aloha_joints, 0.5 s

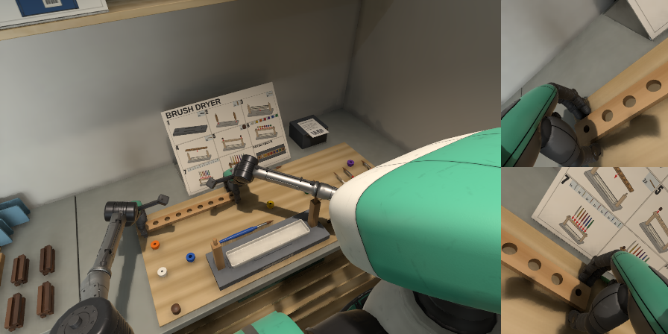R joints 65 -1 -55 51 18 -67 48, 665 21 21, 0 0 -100, 100 -3 0, 45, tips 15 17 124, 24 76 125, 6 76 125, -10 41 65, -21 40 59. L joints 77 45 -82 62 68 -43 21, 676 327 21, 0 0 -100, -100 4 0, 46, tips 15 -17 124, 23 -78 125, 6 -77 125, -10 -40 66, -21 -39 60. Torso joints 258. Base. Camera -1 247 763, 68 -30 -66, -44 -89 -5
[1.339, 0.788, -1.425, 1.076, 1.184, -0.752, 0.361, 0.47, 0.015, -0.017, 0.124, 0.023, -0.078, 0.125, 0.006, -0.077, 0.125, -0.010, -0.040, 0.066, -0.021, -0.039, 0.060, 1.131, -0.024, -0.968, 0.887, 0.310, -1.162, 0.830, 0.47, 0.015, 0.017, 0.124, 0.024, 0.076, 0.125, 0.006, 0.076, 0.125, -0.010, 0.041, 0.065, -0.021, 0.040, 0.059, 0.258, 0.000, 0.000, 0.000]

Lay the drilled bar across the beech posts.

[1.337, 0.783, -1.426, 1.067, 1.186, -0.751, 0.356, 0.41, 0.015, -0.021, 0.124, 0.023, -0.074, 0.125, 0.006, -0.074, 0.125, -0.010, -0.041, 0.065, -0.021, -0.039, 0.060, 1.133, -0.031, -0.970, 0.869, 0.305, -1.154, 0.838, 0.41, 0.015, 0.021, 0.124, 0.024, 0.073, 0.125, 0.006, 0.073, 0.125, -0.010, 0.041, 0.065, -0.021, 0.040, 0.059, 0.258, 0.000, 0.000, 0.000]
